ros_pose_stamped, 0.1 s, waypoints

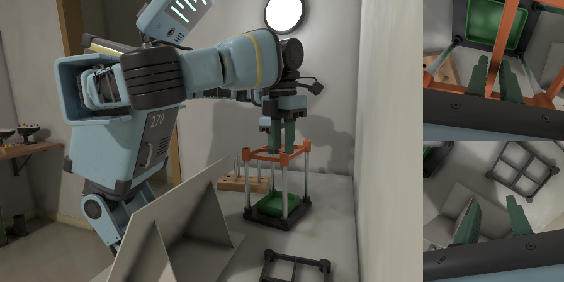R 520 -230 1032, 0 1 -100, 59 -81 -1, 36. L 488 61 953, 0 -1 -100, -41 -91 1, 18. Base. Camera 517 -867 1176, -26 95 -19, 97 25 -6
right_pose: {position: {x: 0.5200, y: -0.2300, z: 1.0318}, orientation: {x: -0.951, y: -0.310, z: -0.001, w: 0.003}}
right_gripper: {position: 0.0357}
left_pose: {position: {x: 0.4879, y: 0.0609, z: 0.9526}, orientation: {x: 0.977, y: -0.211, z: -0.001, w: 0.004}}
left_gripper: {position: 0.0176}
base: {forward: 0.0000, left: 0.0000, turn_left: 0.000}

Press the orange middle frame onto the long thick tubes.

right_pose: {position: {x: 0.5198, y: -0.2297, z: 1.0308}, orientation: {x: -0.951, y: -0.309, z: 0.003, w: 0.000}}
left_pose: {position: {x: 0.4877, y: 0.0609, z: 0.9537}, orientation: {x: 0.978, y: -0.209, z: -0.005, w: 0.002}}
left_gripper: {position: 0.0357}
base: {forward: -0.0001, left: 0.0000, turn_left: 0.000}
